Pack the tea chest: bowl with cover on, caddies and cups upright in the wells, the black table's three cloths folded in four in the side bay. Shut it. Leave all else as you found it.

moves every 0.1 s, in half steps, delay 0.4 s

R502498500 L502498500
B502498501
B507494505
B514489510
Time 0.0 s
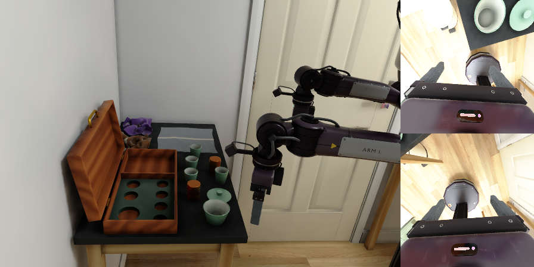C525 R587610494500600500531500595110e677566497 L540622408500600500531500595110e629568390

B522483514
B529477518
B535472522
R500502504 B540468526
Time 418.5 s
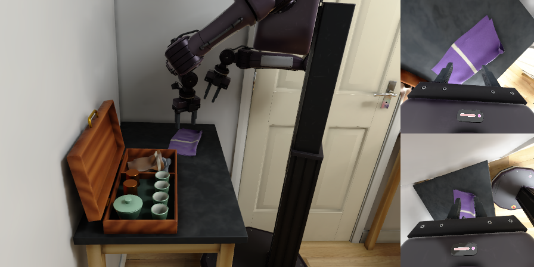C525 R514611591469595505594531486030e620556568 L489630555499599510583495555069e489541475

Le556538504
Le559536505
Le559532507
Le559530509
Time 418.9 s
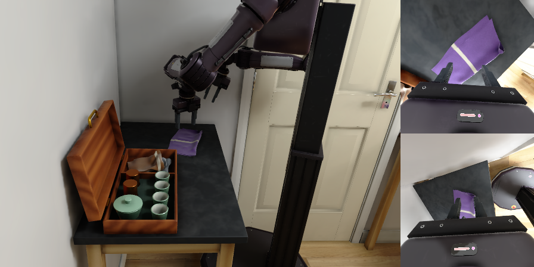C525 R514611591469595505594531486030e620556568 L489630555500599510583495555069e500552473

Le559524509
Le551518509
hold
hold
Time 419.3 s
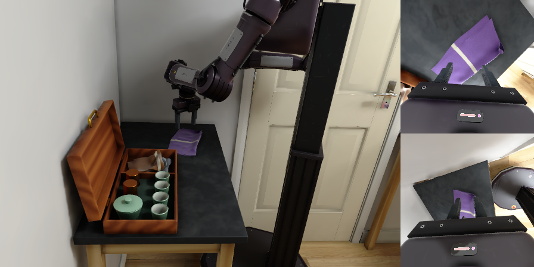C525 R514611591469595505594531486030e620556568 L489630555500599510583495555069e513560474

hold
L500502498500494500500
L502504498498490500500
L502506498498484500500
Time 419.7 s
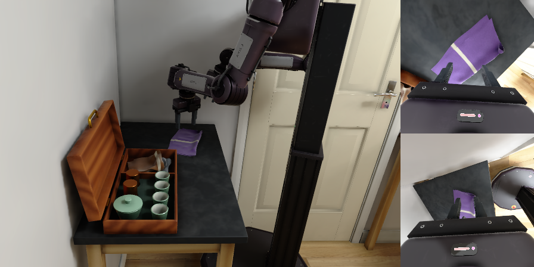C525 R514611591469595505594531486030e620556568 L489630555500599510583495555069e523564476

L502510500498476498500
L502512500498472498500
L502512500498470498500
L500514500496468499500
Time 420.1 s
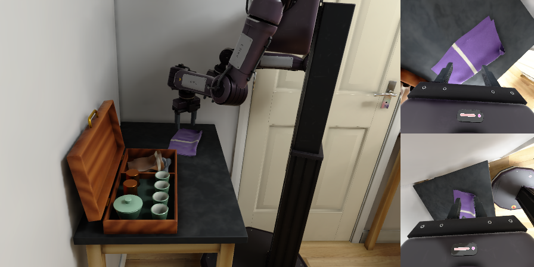C525 R514611591469595505594531486030e620556568 L489630555499599510582495557069e523564476

L500514500496468499500
L502514502498468498500
L502512500498468498500
L502512498496468499500
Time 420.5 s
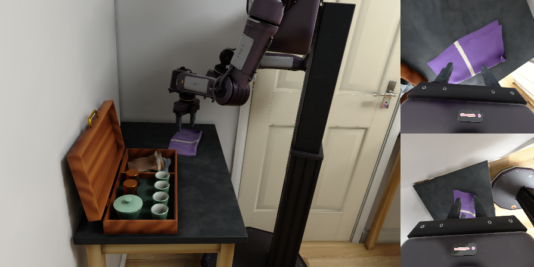C525 R514611591469595505594531486030e620556568 L489633555498600508570496571069e525564477

L502514498496468499500
L502514500498468498500
L500512500498470498500
L500518500498476498500
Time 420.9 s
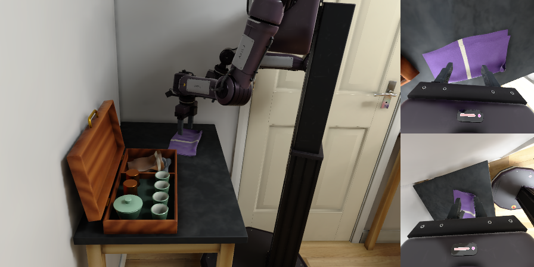C525 R514611591469595505594531486030e620556568 L489636555499600504550497586069e526565478

L500524500498484500500
L502528500500492500500
L502530500
L500524500
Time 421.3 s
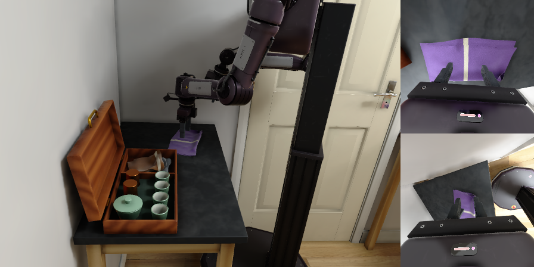C525 R514611591469595505594531486030e620556568 L489639555499600501528499596069e528565480

L500514500500500502500
hold
hold
hold
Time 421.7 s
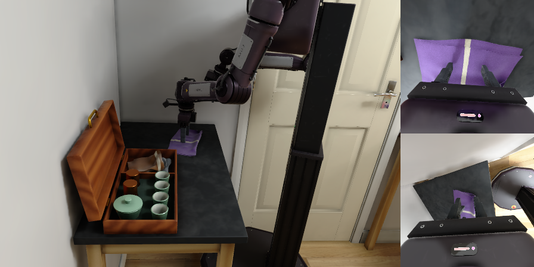C525 R514611591469595505594531486030e620556568 L489645556500600500517500598069e526564481

hold
L502500498
L502504498
L502506500
L502506498
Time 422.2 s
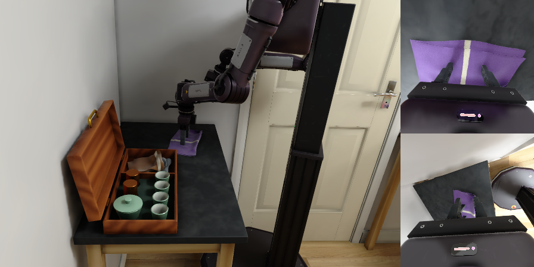C525 R514611591469595505594531486030e620556568 L489648556499600500517500598069e525564481

L502506498500500500494
hold
hold
hold
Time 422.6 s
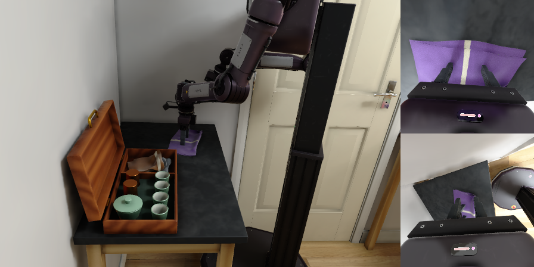C525 R514611591469595505594531486030e620556568 L489648556499600500517500598069e525564481

L503504497
hold
L503504497500500500492
hold
hold
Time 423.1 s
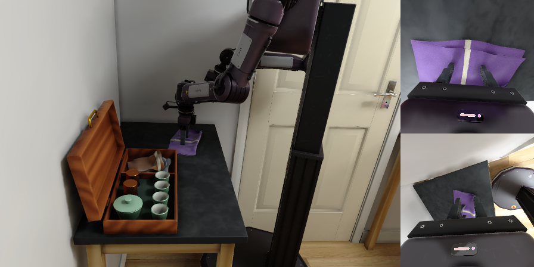C525 R514611591469595505594531486030e620556568 L489648556499600500517500598063e525564481

hold
L501506496500500500493
hold
hold
hold
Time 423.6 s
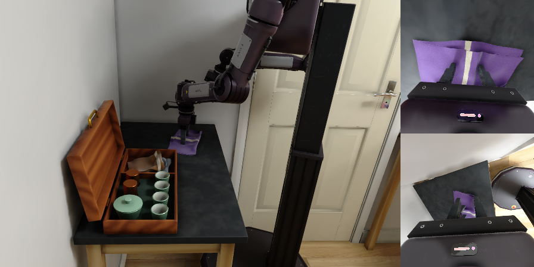C525 R514611591469595505594531486030e620556568 L489648556499600500517500598055e525564481

L503504495498500498492
hold
L502506498500500500500
hold
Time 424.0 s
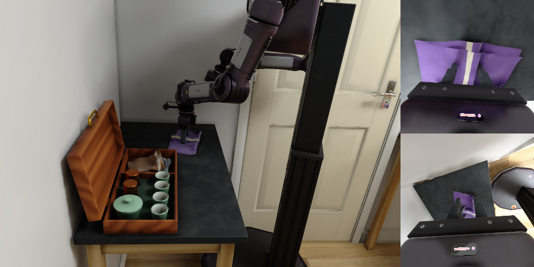C525 R514611591469595505594531486030e620556568 L489648556499600500517500598049e525564481

L503504495500500500493
hold
hold
hold
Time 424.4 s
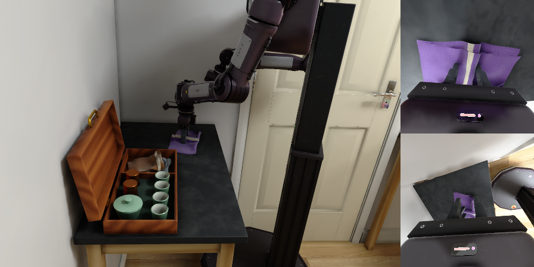C525 R514611591469595505594531486030e620556568 L489648556500600500517500598041e525564482

L502506498500500500492
hold
hold
L503504495
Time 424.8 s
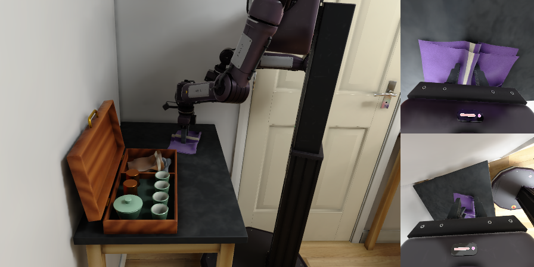C525 R514611591469595505594531486030e620556568 L489648556500600500517500598034e525564482

L503504495500500500493
hold
hold
hold
L502506498498500500492
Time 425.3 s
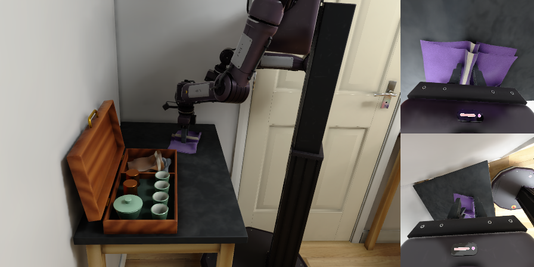C525 R514611591469595505594531486030e620556568 L489648556500600500517500598026e525564482

hold
L503506497500500500500
hold
L503504497500500500493
L503504497500500500493
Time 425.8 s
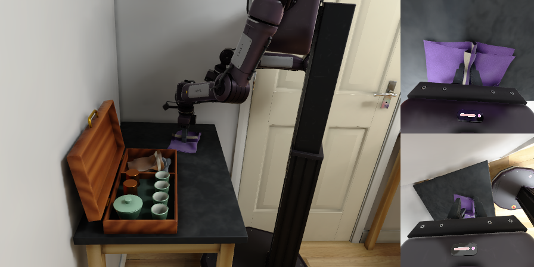C525 R514611591469595505594531486030e620556568 L489648556500600500517500598015e525564482

L501504496500500500494
L503506495500500500494
L503506495500500500494
hold
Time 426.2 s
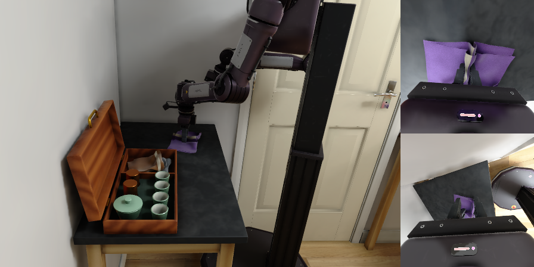C525 R514611591469595505594531486030e620556568 L489648556500600500517500598013e525564482

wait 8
L502498498
L501494496
L501484496
R502498498 L501474496498498502500
L499468496
L497466497
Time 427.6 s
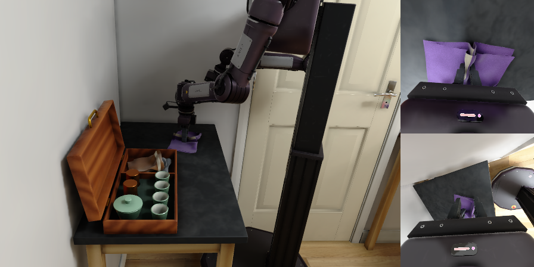C525 R514611591469595505594531486030e620556568 L489648556499600500517500598012e525564481

L497466497500500502500
L495466495499498504500
L492466492499496504500
L492468492503496503500
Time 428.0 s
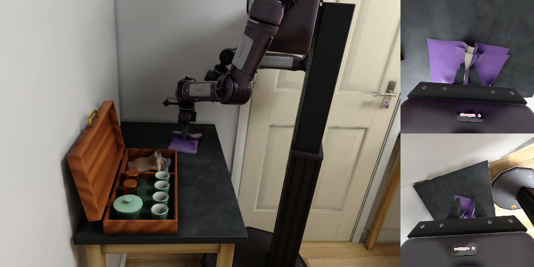C525 R514611591469595505594531486030e620556568 L488643556499600499517501599012e527565480

L490470490503496503500
L487468489503496503500
L487468489503496503500
L487470489503496503500
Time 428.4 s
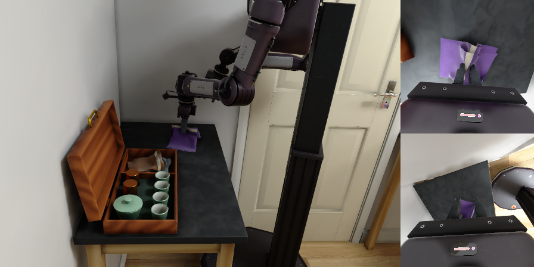C525 R514611591469595505594531486030e620556568 L487636555496600499515501599012e529565479

L485472489503496503500
L485472487503496503500
L484472485501496504500
L484472485501494506500
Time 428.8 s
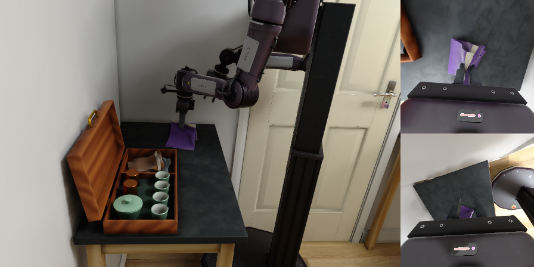C525 R514611591469595505594531486030e620556568 L484629553494600502512499599012e532566477

L482474484503494503500
L481476480504494501500
L483478479502494502500
L481480480503494503500
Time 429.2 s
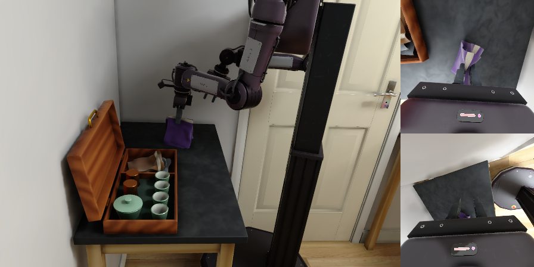C525 R514611591469595505594531486030e620556568 L481623550491600503509498600012e534566476

L481482480503494503500
L481482478502494502500
L481482478502496502500
L481482478502496502500
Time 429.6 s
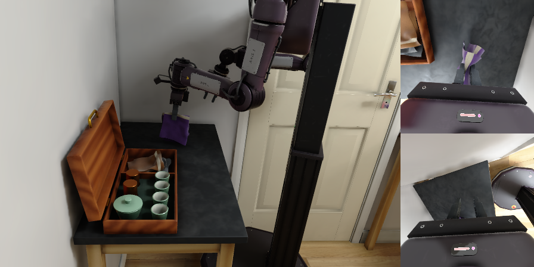C525 R514611591469595505594531486030e620556568 L476618546489599505505495600012e536567476

L481482478503494503500
L481482478503494503500
L481482480502494502500
L484486483502496502500
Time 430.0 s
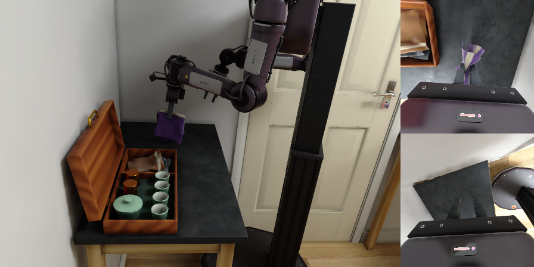C525 R514611591469595505594531486030e620556568 L472614542487599507501493600012e538567476

L489490486500496502500
L494492491
L499494496
hold
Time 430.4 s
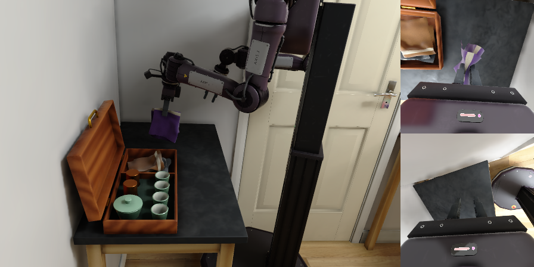C525 R514611591469595505594531486030e620556568 L467610537485599509497491600012e540567476

hold
hold
hold
hold
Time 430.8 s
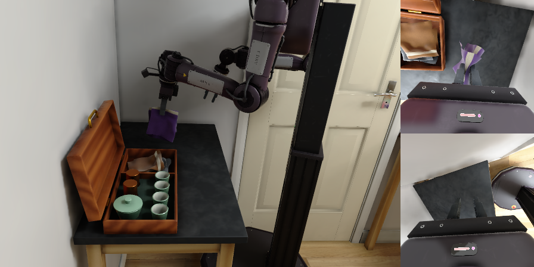C525 R514611591469595505594531486030e620556568 L465609535484598508495491599012e540567477

hold
hold
hold
hold
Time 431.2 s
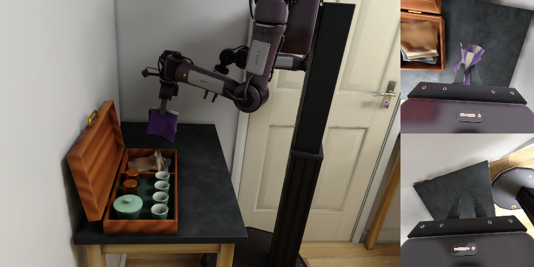C525 R514611591469595505594531486030e620556568 L465609535484598508495491599012e540567477

hold
L499500496
L496500491
L493500485502500502500
L492502481
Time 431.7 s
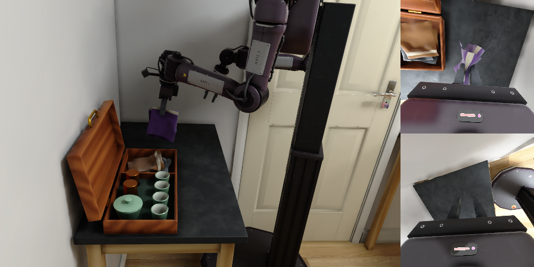C525 R514611591469595505594531486030e620556568 L465609535484598508495491599012e540567477

L489508478
L487512478
L486518485502502502500
L489524488
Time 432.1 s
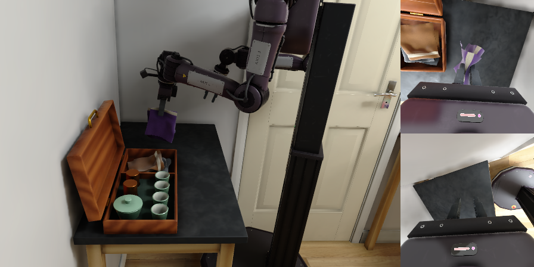C525 R514611591469595505594531486030e620556568 L464609533484598509495490599012e540567476

L493526487502500500500
L497524486502500500500e488498484
L498520482504500499500
L499518478
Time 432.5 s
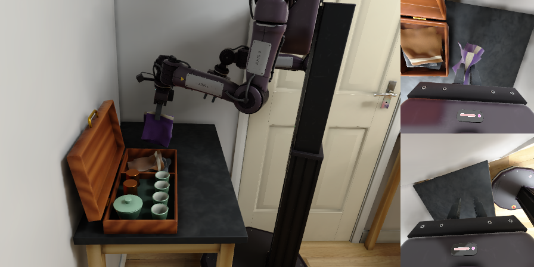C525 R514611591469595505594531486030e620556568 L461613530484598510496489599012e540567474

L503516475503500497500
L504514474
L504514474503500497500
L504512472
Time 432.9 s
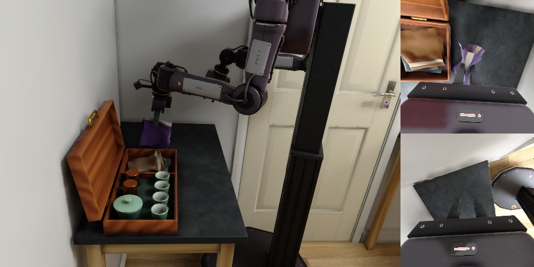C525 R514611591469595505594531486030e620556568 L459618526484598512496487599012e538567470

L504512472503500497500
L504512472
L504512472503500497500
L502510473504502499500
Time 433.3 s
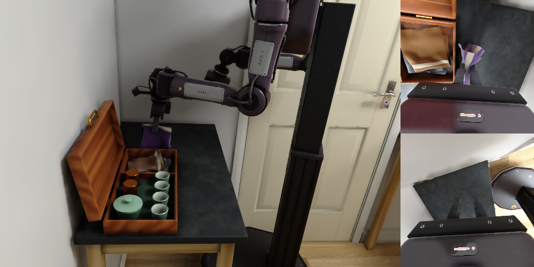C525 R514611591469595505594531486030e620556568 L460621521486598515496485599012e541567469

L502510473504502499500
L504510472504500499500
L504510472505500497500
L504510472
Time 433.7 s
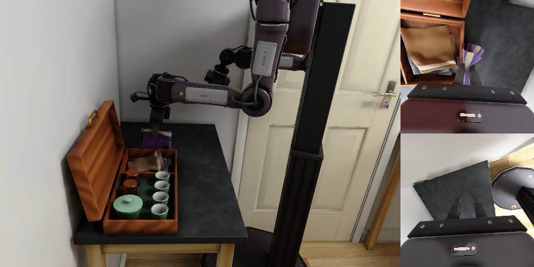C525 R514611591469595505594531486030e620556568 L460624515488598517496482598012e543567469

L502508473504500499500
L504510472504500499500
L504510472503500497500e495500497
L504510472503500497500
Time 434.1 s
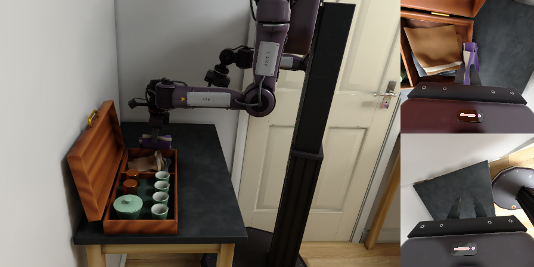C525 R514611591469595505594531486030e620556568 L461627509489597521496479598012e545567469

L502508471503500497500
L502508473503500497500
L502508473503500497500
L504510472503500497500
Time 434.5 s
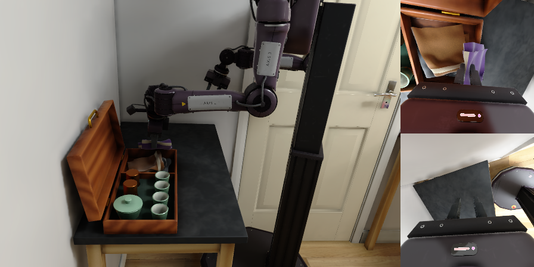C525 R514611591469595505594531486030e620556568 L461629503491597523496476597012e545567469

L504510472504500499500
L504510472504500499500
L504510472
L504510472502500500500
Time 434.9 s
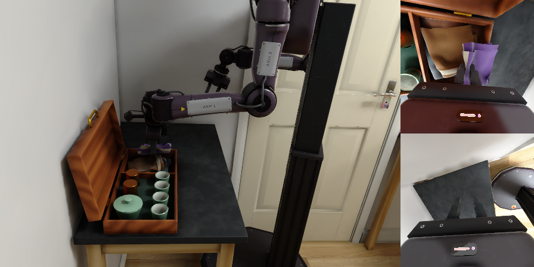C525 R514611591469595505594531486030e620556568 L461631497493596526495473596012e544567469

L504510472502500500500
L504510472502500500500
L503510475502500500500
L503508479
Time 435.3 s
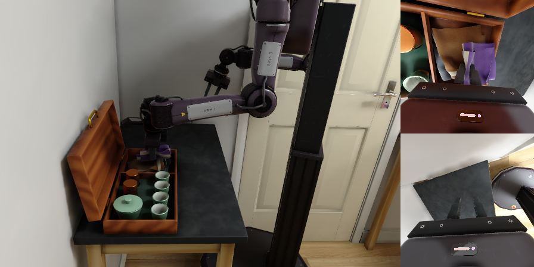C525 R514611591469595505594531486030e620556568 L462634491494596529495471596012e544567467

L503506485502500500500
L502504489
hold
hold
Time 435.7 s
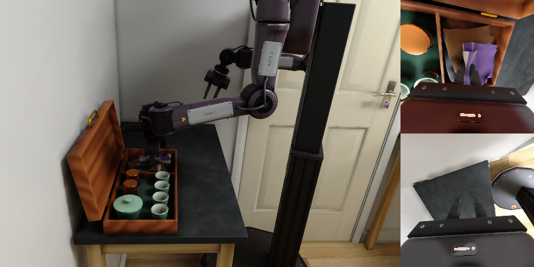C525 R514611591469595505594531486030e620556568 L462636485494595530495469595012e543567465

hold
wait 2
L504498501
hold
hold
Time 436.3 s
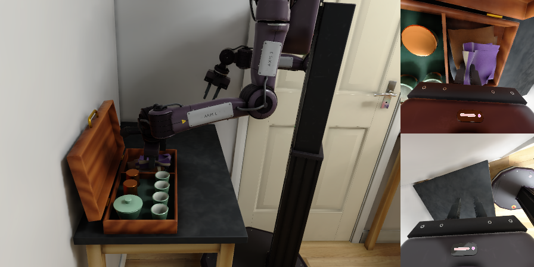C525 R514611591469595505594531486030e620556568 L462637483494595531495469595012e543567463

hold
L502500502500500500516
hold
L502498500
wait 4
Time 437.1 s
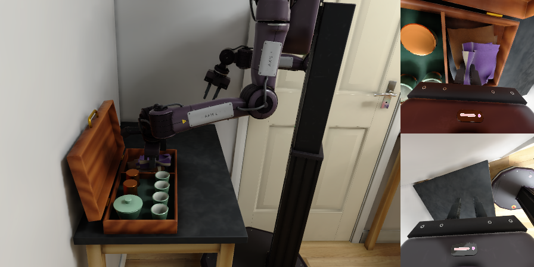C525 R514611591469595505594531486030e620556568 L462637483495595531495469595012e543567463

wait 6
L502498500
L503490495
L504478489
L503470485
L496468482e485496469
L499470486e484484411
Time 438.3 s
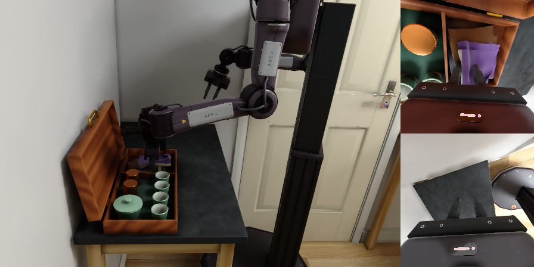C525 R514611591469595505594531486030e620556568 L462637483495595531495469595028e543567463

L505470485498500500500e490478402
L509468486497500503505e497478423
L506464488492500508500e505480441
L502464491486498511508e512482452
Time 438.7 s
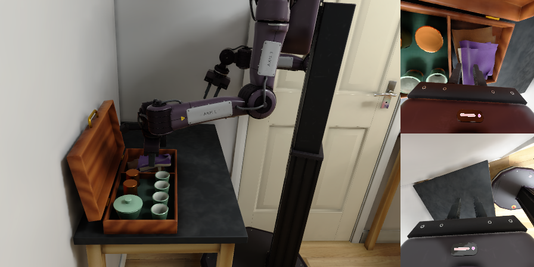C525 R514611591469595505594531486030e620556568 L462633481494595531495468595028e541567461

L501464494487498513500e511482459
L501466494486498511505e507480459
L500468492488498511500e501478461
L501472494490500510500e498480464
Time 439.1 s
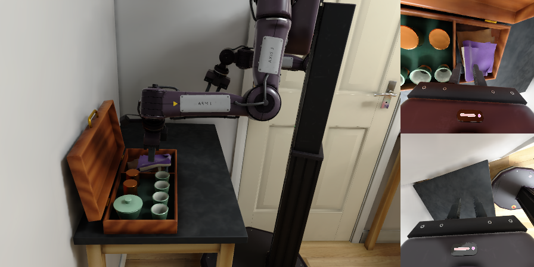C525 R514611591469595505594531486030e620556568 L463625477491596527496473596028e541562444

L503480495492500508500e496484472
L502486498e496488482
Le496492493
hold
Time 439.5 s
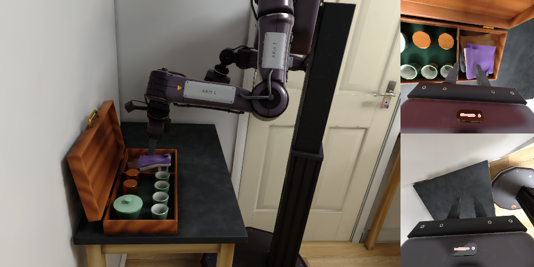C525 R514611591469595505594531486030e620556568 L462618476483597518496482598039e543558435

hold
L502494500500496502500e500496492
L500490498501492506500e505492487
L495484495502486510500e518494490
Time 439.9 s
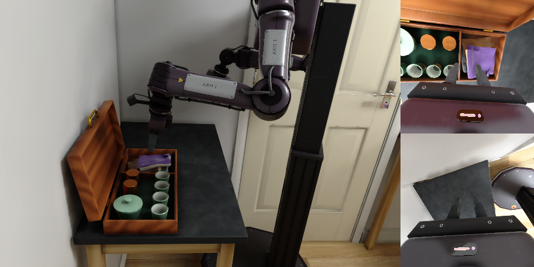C525 R514610591469595505594531486030e620556568 L462615475479597513496486599039e543555430

L492478494505480513497
L490474494507476515500
L488470494508474517500
L488468492508472517500
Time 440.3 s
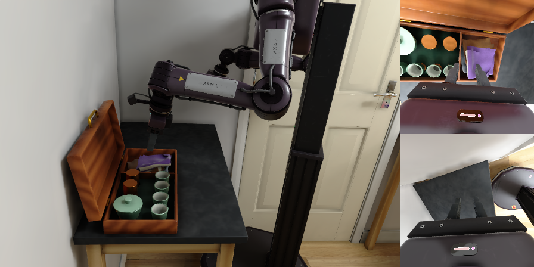C525 R514611591469595505594531486030e620557568 L462614474477597513495486599039e543554428

L488470490508472517500
L490470492508472519500
L490468490506472519496
L488470490506472517500
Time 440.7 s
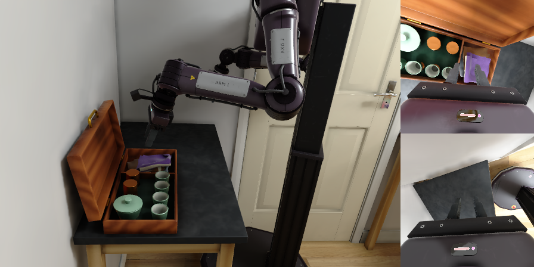C525 R514611591469595505594531486030e620556568 L459609473465593512479479595037e551553428

L486472491508472517500
L486472491508472519500e518480482
L483472489506472519500e509476475
L483474489508472517500e501478475
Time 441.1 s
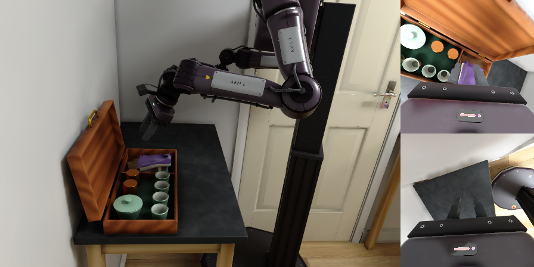C525 R514611591469595505594531486030e619556568 L456602470451587508462470588032e560552428

L483476489510472516496e495482479
L482476492515476519500e502490489
L480476494519480520495
L480476494521482520500
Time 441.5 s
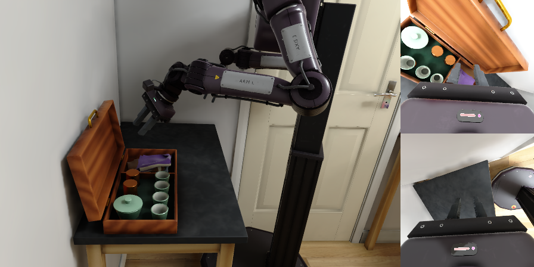C525 R514611591469595505594531486030e619557568 L452596468439579501449460576032e564548425

L478478495523484519500
L476482493523484519500
L476482493523484519500
L476482493523484519500
